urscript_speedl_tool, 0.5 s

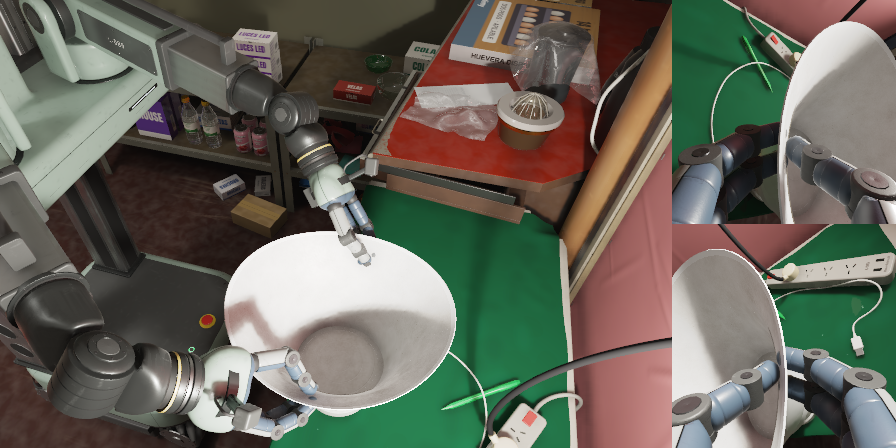R -39 567 255, 75 63 19, -29 57 -77, 0, tips 0 -12 144, 12 3 144, -12 3 144. L 45 566 479, 45 63 -63, -28 -57 -77, 0, tips 0 9 145, 12 -6 146, -12 -4 145. Camera 769, 0 72 69, 100 0 0

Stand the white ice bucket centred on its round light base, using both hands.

speedl(in_tool([-0.009, 0.016, 0.009, 0.00, 0.00, -0.01]), a=5) # right
rq_move(255) # right
set_thumb([0.000, 0.000, 0.000]) # right
set_index([0.000, 0.000, 0.000]) # right
set_middle([0.000, 0.000, 0.000]) # right
speedl(in_tool([-0.016, -0.006, 0.014, 0.00, 0.00, 0.00]), a=5) # left
rq_move(255) # left
set_thumb([0.000, 0.000, 0.000]) # left
set_index([0.000, 0.000, 0.000]) # left
set_middle([0.000, 0.000, 0.000]) # left
